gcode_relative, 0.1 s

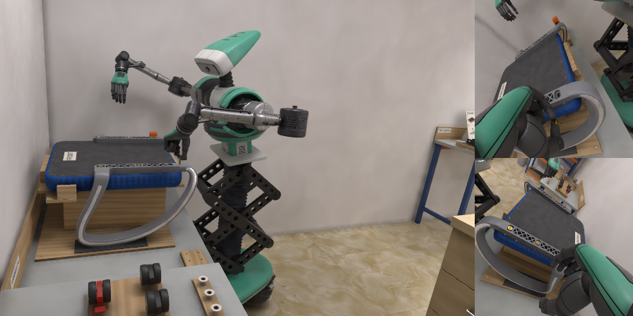R 470 -369 420, -1 0 -100, 16 99 0, 56, tips 15 12 124, 21 82 125, 4 82 125, -13 83 121, -28 84 110. L 324 298 321, 0 1 -100, -24 97 1, 3, tips 17 -32 106, 18 -57 107, 7 -43 71, -10 -41 63, -21 -39 57. Base. Camera 612 1533 739, -37 -88 -30, -93 35 10

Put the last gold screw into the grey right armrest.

T1 G91 G1 X0.0 Y0.0 Z0.0 A0.0 B0.0 C0.0 S56.1
T2 G91 G1 X3.1 Y-19.1 Z-1.9 A0.0 B0.0 C0.0 S2.7
